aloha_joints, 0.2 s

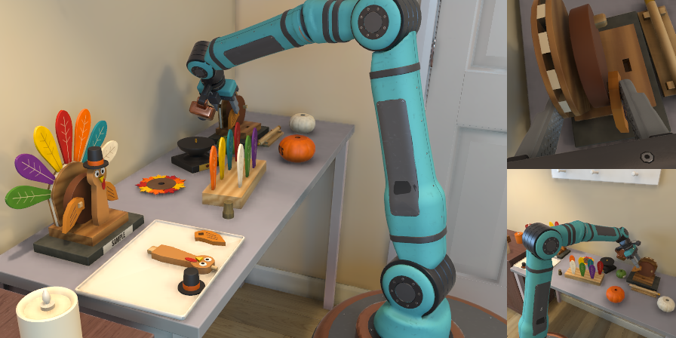R joints 20 10 101 -43 64 -88, 687 -380 111, -5 -64 -77, -100 8 0, 55. Base. Camera 109 1137 556, 28 -88 -37, -95 -31 2
[0.357, 0.176, 1.756, -0.754, 1.120, -1.534, 0.50, 0.000, 0.000, 0.000]

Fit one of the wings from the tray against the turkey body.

[0.355, 0.176, 1.759, -0.763, 1.117, -1.525, 0.47, 0.000, 0.000, 0.000]
